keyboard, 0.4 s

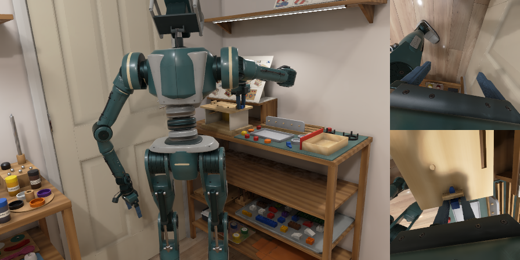R 243 371 1736, 1 100 0, 78 -1 62, 27. L -383 873 1505, 16 98 12, -62 0 79, 110. Base. Camera 1387, -2 28 96, 100 6 0

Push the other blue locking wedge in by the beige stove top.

R> d28 r29 s28 i2 e6 j2
